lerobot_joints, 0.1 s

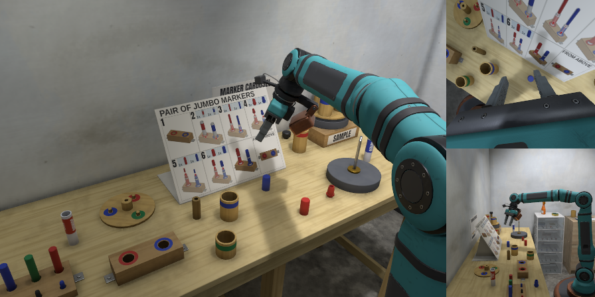R joints 25 0 96 23 74 111, 678 -190 1017, 32 27 -91, 64 -77 0, 54. Camera -35 424 1483, 73 -48 -49, -55 -83 0
{"j1.pos": 24.7, "j2.pos": 0.2, "j3.pos": 95.7, "j4.pos": 23.2, "j5.pos": 74.1, "j6.pos": 110.8, "grip.pos": 49}

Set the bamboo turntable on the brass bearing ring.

{"j1.pos": 16.5, "j2.pos": 0.2, "j3.pos": 96.8, "j4.pos": 22.2, "j5.pos": 69.9, "j6.pos": 118.0, "grip.pos": 49}
